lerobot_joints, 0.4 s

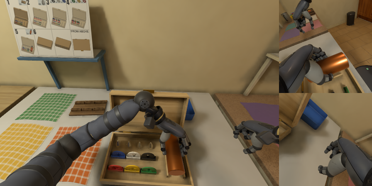R joints 51 106 -57 139 66 -51 47, 383 -371 152, -1 0 -100, 100 0 -1, 27, tips 15 18 124, 15 76 125, 6 44 75, -10 40 66, -22 39 59. L joints 54 8 -57 100 85 -82 -8, 354 -119 127, -38 -5 -92, 4 100 -7, 49, tips 15 -15 124, 21 -79 125, 4 -80 125, -12 -80 122, -27 -81 109. Torso joints 650. Base. Head 1 38. Camera 137 2 574, 79 2 -62, 3 -100 0
{"right_j1.pos": 51.0, "right_j2.pos": 105.8, "right_j3.pos": -57.3, "right_j4.pos": 138.6, "right_j5.pos": 66.2, "right_j6.pos": -51.0, "right_j7.pos": 47.3, "right_grip.pos": 28, "right_thumb_x.pos": 14.7, "right_thumb_y.pos": 18.1, "right_thumb_z.pos": 124.2, "right_index_x.pos": 15.1, "right_index_y.pos": 75.9, "right_index_z.pos": 125.2, "right_middle_x.pos": 5.7, "right_middle_y.pos": 43.9, "right_middle_z.pos": 74.9, "right_ring_x.pos": -10.0, "right_ring_y.pos": 40.2, "right_ring_z.pos": 65.7, "right_little_x.pos": -21.7, "right_little_y.pos": 39.3, "right_little_z.pos": 59.1, "left_j1.pos": 53.6, "left_j2.pos": 8.3, "left_j3.pos": -57.3, "left_j4.pos": 99.6, "left_j5.pos": 85.2, "left_j6.pos": -82.4, "left_j7.pos": -8.0, "left_grip.pos": 51, "left_thumb_x.pos": 14.8, "left_thumb_y.pos": -15.4, "left_thumb_z.pos": 124.3, "left_index_x.pos": 20.5, "left_index_y.pos": -78.8, "left_index_z.pos": 125.4, "left_middle_x.pos": 4.4, "left_middle_y.pos": -79.6, "left_middle_z.pos": 125.4, "left_ring_x.pos": -11.7, "left_ring_y.pos": -79.7, "left_ring_z.pos": 121.8, "left_little_x.pos": -27.1, "left_little_y.pos": -81.1, "left_little_z.pos": 109.5, "t1.pos": 650.3, "forward.pos": 0.0, "left.pos": 0.0, "turn_left.pos": 0.0, "pan.pos": 1.5, "tilt.pos": 38.2}

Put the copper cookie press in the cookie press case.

{"right_j1.pos": 51.0, "right_j2.pos": 105.9, "right_j3.pos": -57.4, "right_j4.pos": 138.6, "right_j5.pos": 66.3, "right_j6.pos": -50.8, "right_j7.pos": 47.2, "right_grip.pos": 28, "right_thumb_x.pos": 14.7, "right_thumb_y.pos": 18.1, "right_thumb_z.pos": 124.3, "right_index_x.pos": 15.0, "right_index_y.pos": 74.9, "right_index_z.pos": 125.1, "right_middle_x.pos": 5.6, "right_middle_y.pos": 43.9, "right_middle_z.pos": 74.9, "right_ring_x.pos": -10.0, "right_ring_y.pos": 40.3, "right_ring_z.pos": 65.9, "right_little_x.pos": -21.4, "right_little_y.pos": 39.2, "right_little_z.pos": 59.2, "left_j1.pos": 50.6, "left_j2.pos": 6.5, "left_j3.pos": -60.2, "left_j4.pos": 95.7, "left_j5.pos": 81.7, "left_j6.pos": -78.9, "left_j7.pos": -11.6, "left_grip.pos": 36, "left_thumb_x.pos": 17.1, "left_thumb_y.pos": -50.4, "left_thumb_z.pos": 114.2, "left_index_x.pos": 20.1, "left_index_y.pos": -60.1, "left_index_z.pos": 122.1, "left_middle_x.pos": 4.6, "left_middle_y.pos": -67.8, "left_middle_z.pos": 123.0, "left_ring_x.pos": -11.7, "left_ring_y.pos": -73.9, "left_ring_z.pos": 120.5, "left_little_x.pos": -27.1, "left_little_y.pos": -80.9, "left_little_z.pos": 109.5, "t1.pos": 650.4, "forward.pos": 0.0, "left.pos": 0.0, "turn_left.pos": 0.0, "pan.pos": 1.5, "tilt.pos": 38.2}
